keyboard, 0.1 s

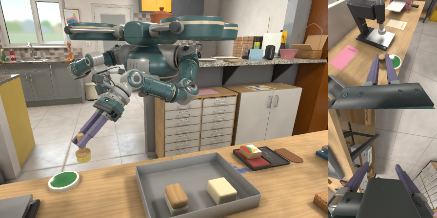R -192 278 768, 33 94 -7, -31 17 94, 80. L -219 245 460, -54 59 -60, -75 0 67, 16. Camera 379, 0 32 95, 100 0 0

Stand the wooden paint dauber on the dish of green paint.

L> a17 f8 e1 x16
